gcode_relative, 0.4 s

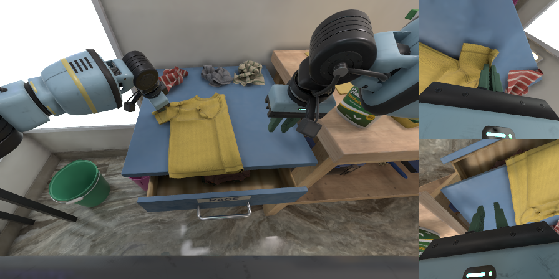R 486 -173 264, 21 2 -98, 2 100 2, 22. L 686 183 157, 40 3 -92, 72 60 33, 3. Base. Head 0 52. Camera 208 0 568, 62 0 -79, 0 -100 0

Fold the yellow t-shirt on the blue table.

T2 G91 G1 X8.2 Y-12.0 Z25.7 A-5.3 B0.1 C12.4 S0.0
